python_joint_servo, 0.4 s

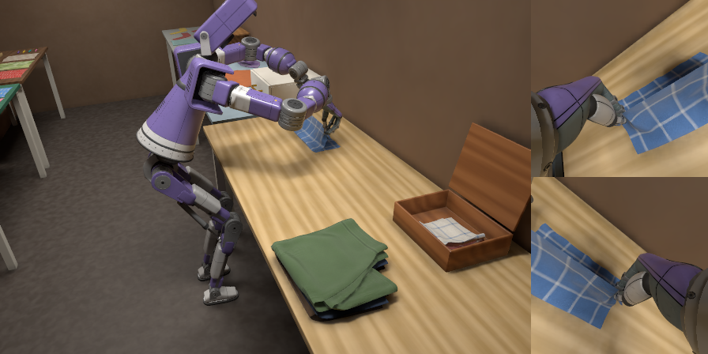R joints 98 38 -71 94 58 -84 50, 563 -138 86, -29 -1 -96, 96 3 -29, 0, tips 14 43 123, 21 50 126, 5 49 127, -12 47 122. L joints 124 30 -107 91 74 -66 67, 567 84 85, -29 0 -96, -96 -1 29, 0, tips 15 -42 125, 22 -51 126, 8 -49 126, -13 -47 122. Torso joints 382. Base. Camera -161 -1705 820, 23 84 -49, 95 -29 -5
right.servo_j([1.718, 0.671, -1.233, 1.648, 1.016, -1.458, 0.875])
right.gripper.move(0.000)
right.move_thumb(0.014, 0.043, 0.123)
right.move_index(0.021, 0.050, 0.126)
right.move_middle(0.005, 0.049, 0.127)
right.move_ring(-0.012, 0.047, 0.122)
left.servo_j([2.163, 0.525, -1.869, 1.588, 1.295, -1.148, 1.167])
left.gripper.move(0.000)
left.move_thumb(0.015, -0.042, 0.125)
left.move_index(0.022, -0.051, 0.126)
left.move_middle(0.008, -0.049, 0.126)
left.move_ring(-0.013, -0.047, 0.122)
torso.move(0.382)
base.move(0.000, 0.000, 0.000)

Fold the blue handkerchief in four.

right.servo_j([1.707, 0.563, -1.247, 1.399, 1.033, -1.406, 0.750])
right.move_thumb(0.019, 0.073, 0.108)
right.move_index(0.019, 0.030, 0.115)
right.move_middle(0.005, 0.038, 0.120)
left.servo_j([2.074, 0.429, -1.851, 1.334, 1.369, -1.116, 0.998])
left.move_thumb(0.019, -0.076, 0.107)
left.move_index(0.019, -0.030, 0.116)
left.move_middle(0.005, -0.040, 0.120)
